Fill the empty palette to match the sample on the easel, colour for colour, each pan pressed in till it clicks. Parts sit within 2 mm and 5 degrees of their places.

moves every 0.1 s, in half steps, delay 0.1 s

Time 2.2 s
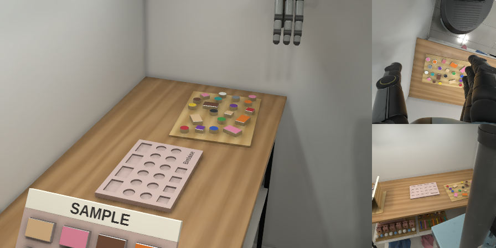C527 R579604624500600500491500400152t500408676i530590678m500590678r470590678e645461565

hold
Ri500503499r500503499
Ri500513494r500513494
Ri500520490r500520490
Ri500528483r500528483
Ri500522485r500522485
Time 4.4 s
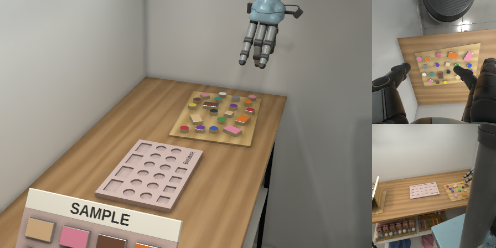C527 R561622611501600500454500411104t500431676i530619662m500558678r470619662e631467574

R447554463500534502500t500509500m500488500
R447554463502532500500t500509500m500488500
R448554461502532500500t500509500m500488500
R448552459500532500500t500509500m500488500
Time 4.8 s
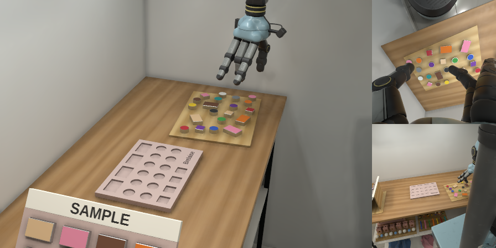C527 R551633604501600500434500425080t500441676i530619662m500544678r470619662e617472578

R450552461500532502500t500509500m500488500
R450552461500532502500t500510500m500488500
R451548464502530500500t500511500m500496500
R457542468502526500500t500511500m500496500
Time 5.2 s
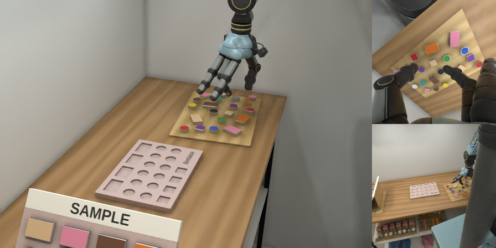C527 R540644596500600499418500442056t500451676i530619662m500530678r470619662e603478578

R466534474500520500500t500512500
R473528479500516502500t500512500
R478522484500514502500t500508500m500500501
R484516485500510500500t500507498i500504497m500487497r500504497
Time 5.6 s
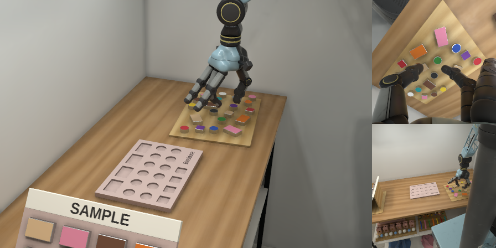C527 R533651590500600500411500455041t500464676i530619662m500528678r470619662e592483575

R491510492500506500500t500502500i500506495m500499500r500506495
Rt500504500
hold
Ri500501499r500501499
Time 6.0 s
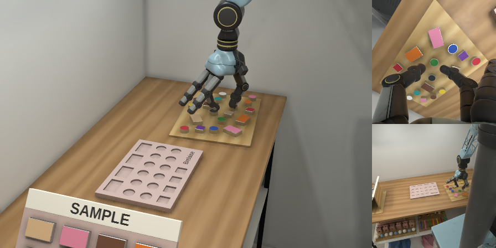C527 R531653589500600500409500458034t500468676i530624658m500526678r470624658e588485574

hold
R498504500
R498508502
R498520502i500502498r500502498
R496532501
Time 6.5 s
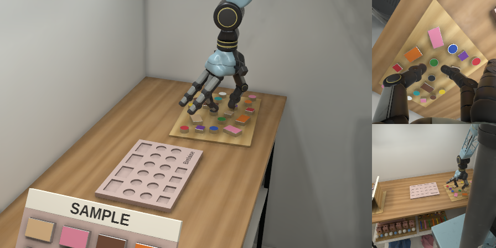C527 R531653589500600500409500458034t500470676i530623658m500527678r470623658e588485575

R496540501
R496540501502500500500
R500534502
R500524500
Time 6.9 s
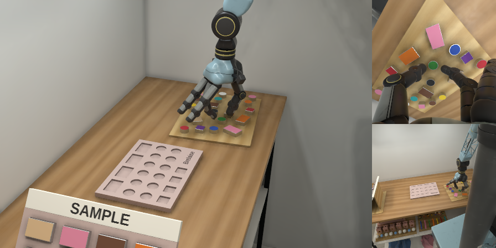C527 R530661590500600500409500458034t500470676i530623659m500527678r470623659e583490576

R500512500
hold
hold
hold
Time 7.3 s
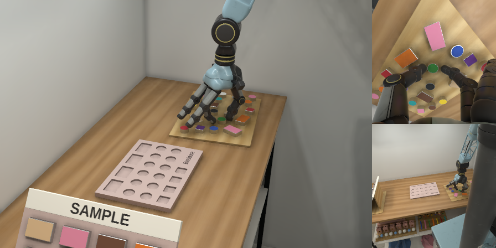C527 R530664590500600500409500458034t500470676i530623659m500527678r470623659e580492577

hold
R500502500
R500504500
hold
hold
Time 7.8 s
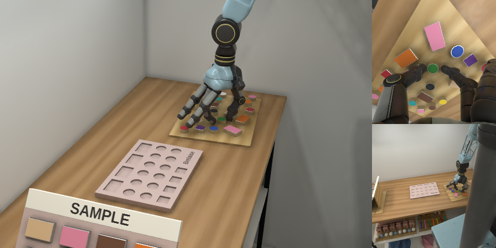C527 R530664589500600500409500458034t500470676i530623659m500527678r470623659e580492577

Rt500503500i500502498m500497500r500502498
Rt500505500m500496500
hold
Rt500505500m500496500
Rt500505500m500496500
Rt500505500m500495500
Rt500502499i500502498m500497499r500502498
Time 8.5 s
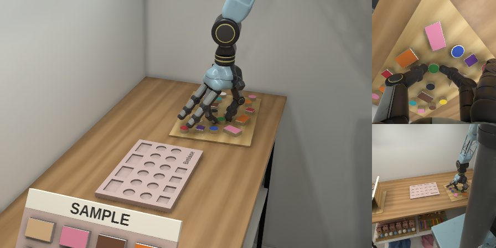C527 R530664590500600500409501458025t500474676i530622659m500523678r470622659e580492576

Rt500503498i500498501m500495498r500498501
Rt500505498i500496503m500493498r500496503
Ri500496503r500496503
Rt500505499m500494499
hold
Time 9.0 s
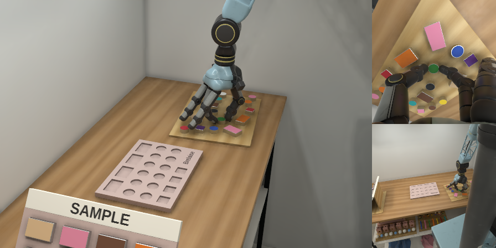C527 R530664590500600500409500458024t500474676i530614666m500522678r470614666e580492577

Ri500503498r500503498
R500494500
R500478500
R502468500
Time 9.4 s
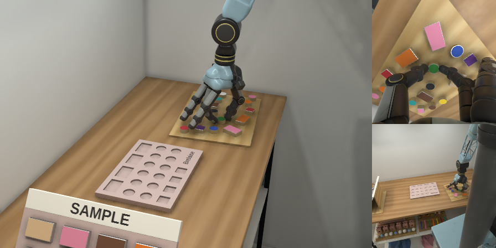C527 R530663590500600500409500458024t500475676i530615666m500522678r470615666e580492577

R502468498
R495476495
R486482486
R469488466
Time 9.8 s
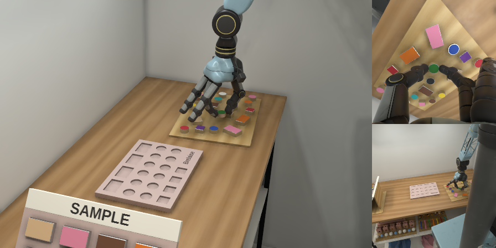C527 R530658589500600500409500458024t500475676i530616665m500522678r470616665e584488575

R447492440500502500500
R427496417
R413500402500502500500
R406500395500502500500e446522446
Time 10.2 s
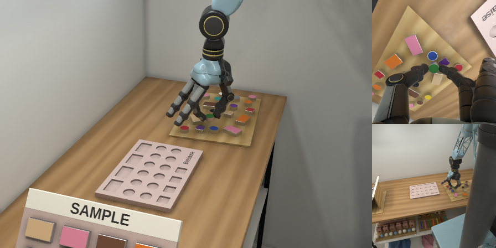C527 R518656576500600500409500459024t500475676i530616665m500522678r470616665e579488568

R404500393
R404500393500502502500
R406502393500502502500
R412500398
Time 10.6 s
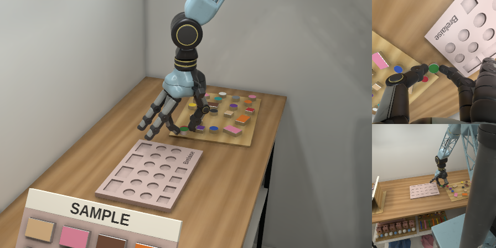C527 R499656554500600500408500461024t500475676i530616665m500522679r470616665e568493556

R418500407
R433500426500502502500
R455500452
R478500474
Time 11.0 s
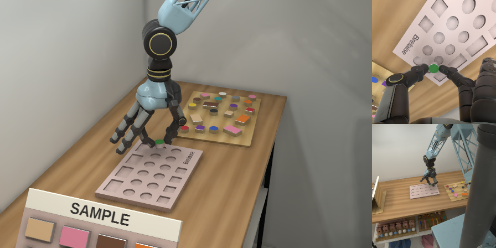C527 R483656536500600500408500462024t500475676i530616665m500522679r470616665e559500545

R491498490
hold
hold
hold
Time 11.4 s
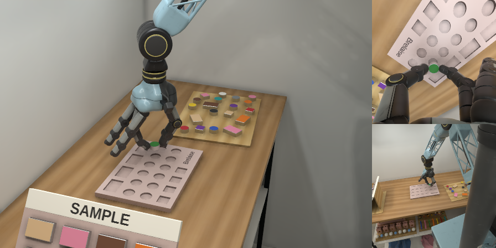C527 R481656534500600500408500462024t500475676i530616665m500522679r470616665e558501543

R502506500
R502514502
R502524502
R502530502
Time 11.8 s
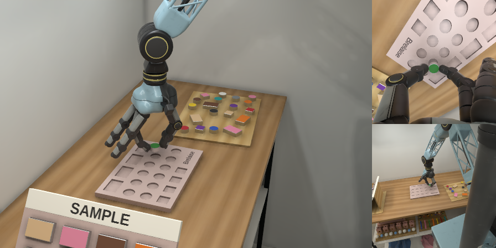C527 R481658534500600500408500462024t500475676i530616665m500522679r470616665e557502543

R502528502
R500520502
R500508500
hold
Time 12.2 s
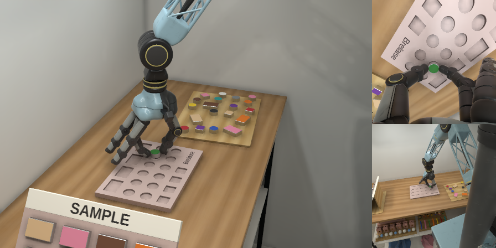C527 R481663534500600500408500462024t500475676i530616665m500522678r470616665e555505543

hold
R502500498
R503496496i500499500m500493497r500499500
R503498496
R500502498t500503499m500495498
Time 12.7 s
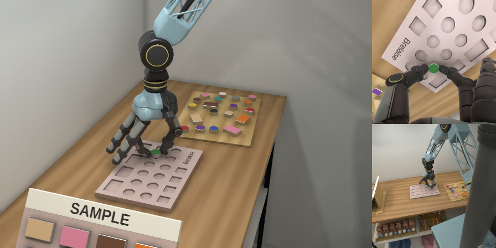C527 R482662534499600500408500462024t500475676i530614666m500522678r470614666e555504543

Rt500501500i500501500m500498500r500501500
Rt500499500i500498502m500500501r500498502
Ri500498502m500501500r500498502
Rt500499500i500501500m500501500r500501500
